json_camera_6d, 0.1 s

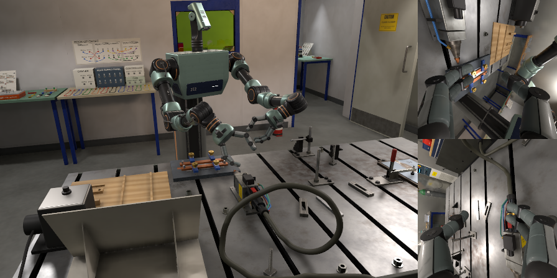R 134 62 1157, 70 70 -16, -69 72 10, 67, tips 0 -43 145, 12 42 146, -12 42 147. L 199 -22 1385, -79 59 17, -60 -70 -39, 50, tips 0 34 145, 12 -33 147, -12 -33 147. Base. Camera 707, -4 -94 -34
{"right": {"position": [0.134, 0.062, 1.157], "rotation": [-0.185, -0.043, -0.982, -0.690, 0.717, 0.099], "gripper": 0.067, "thumb": [0.000, -0.043, 0.145], "index": [0.012, 0.042, 0.146], "middle": [-0.012, 0.042, 0.147]}, "left": {"position": [0.199, -0.022, 1.385], "rotation": [0.109, 0.415, -0.903, -0.600, -0.697, -0.393], "gripper": 0.050, "thumb": [0.000, 0.034, 0.145], "index": [0.012, -0.033, 0.147], "middle": [-0.012, -0.033, 0.147]}, "base": [0.000, 0.000, 0.000]}

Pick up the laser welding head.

{"right": {"position": [0.134, 0.065, 1.158], "rotation": [-0.186, -0.044, -0.982, -0.690, 0.718, 0.098], "gripper": 0.067, "thumb": [0.000, -0.042, 0.145], "index": [0.012, 0.043, 0.146], "middle": [-0.012, 0.042, 0.147]}, "left": {"position": [0.200, -0.019, 1.386], "rotation": [0.110, 0.415, -0.903, -0.600, -0.697, -0.393], "gripper": 0.050, "thumb": [0.000, 0.034, 0.145], "index": [0.012, -0.033, 0.147], "middle": [-0.012, -0.033, 0.147]}, "base": [0.000, 0.000, 0.000]}
